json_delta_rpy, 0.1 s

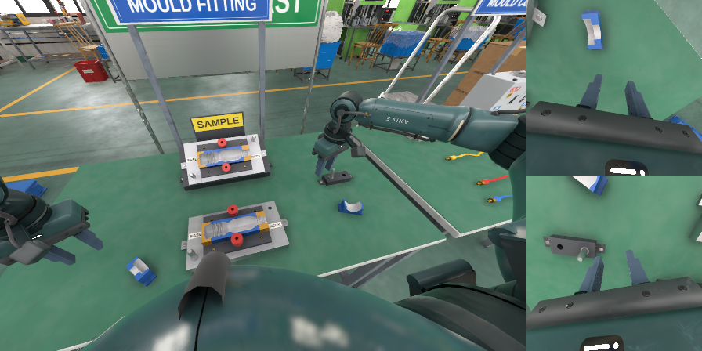R 464 -312 100, 1 1 -100, -36 93 1, 38. L 342 319 117, 0 -1 -100, -41 91 -1, 39. Base. Head -14 46. Camera 108 -20 497, 68 -17 -72, -24 -97 0

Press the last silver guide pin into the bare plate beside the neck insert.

{"right": {"position": {"x": 6.5, "y": -16.0, "z": 0.1}, "rotation": {"roll": 0.1, "pitch": -0.1, "yaw": 2.2}}}
